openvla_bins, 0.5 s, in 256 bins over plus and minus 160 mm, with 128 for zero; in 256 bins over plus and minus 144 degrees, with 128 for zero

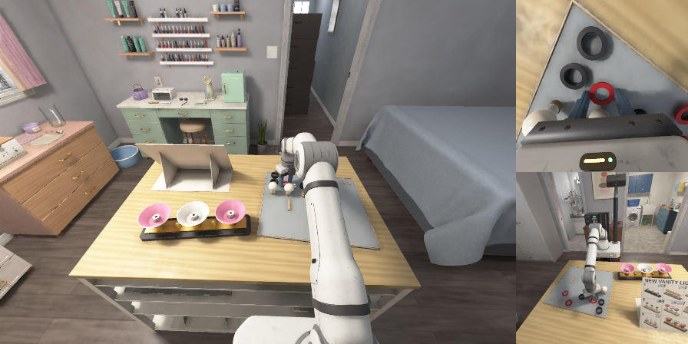R 143 56 998, 0 78 63, 85 -33 41, 46. Base. Camera 1514, 0 -78 -63

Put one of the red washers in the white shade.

122 108 108 128 128 128 100 128 128 128
